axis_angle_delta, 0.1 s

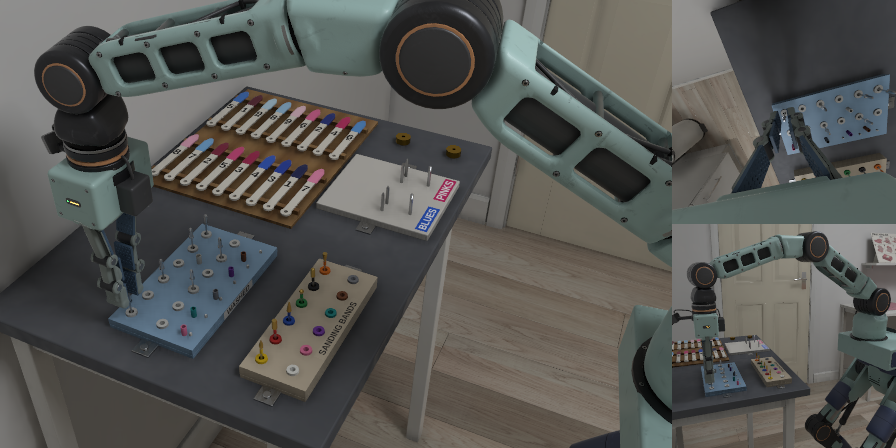R 681 9 61, 0 0 -100, -16 -99 0, 14. Base. Camera 272 603 686, 19 -77 -61, -96 -26 2

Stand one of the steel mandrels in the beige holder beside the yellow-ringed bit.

position: 0.0 0.0 0.0; gripper: 0.0
